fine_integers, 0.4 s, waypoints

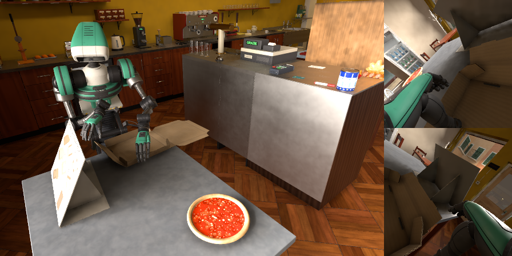R 459 -120 859, 31 -26 -92, 69 -60 40, 96, tips 15 -12 123, 21 104 125, 4 107 125, -13 107 121, -28 104 102. L 719 72 810, 25 -11 -96, -88 39 -27, 81, tips 15 1 124, 21 -94 126, 4 -96 125, -12 -97 122, -28 -98 106. Base. Camera 1814 -182 1532, -79 41 -46, 47 88 -3
45874,-12009,85854,25095,11488,2500,9600,1510,-1203,12280,2069,10441,12464,384,10660,12517,-1290,10716,12136,-2808,10442,10219,71914,7154,81039,-16152,24964,-3506,8137,1516,104,12443,2096,-9418,12555,387,-9648,12524,-1217,-9679,12195,-2817,-9814,10560,0,0,0

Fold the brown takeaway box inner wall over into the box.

46643,-10860,82778,26427,11542,1669,9600,1515,-1198,12283,2108,10534,12438,404,10626,12591,-1256,10666,12164,-2813,10435,10223,71363,7228,79431,-15468,25222,-3983,5193,1542,-2235,12417,2093,-8130,12547,390,-8811,12525,-1276,-8742,12194,-2797,-8954,10937,8,-5,-1
